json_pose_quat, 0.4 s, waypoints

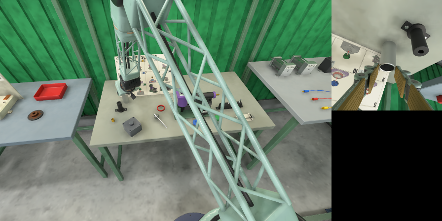R 934 385 103, 64 27 -72, -38 92 0, 45. Camera 59 200 815, 67 -9 -73, -13 -99 0
{"arm": {"position": [0.934, 0.385, 0.103], "rotation": [0.366, -0.179, 0.910, 0.074], "gripper": 0.045}}

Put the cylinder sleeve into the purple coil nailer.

{"arm": {"position": [0.933, 0.383, 0.108], "gripper": 0.036}}
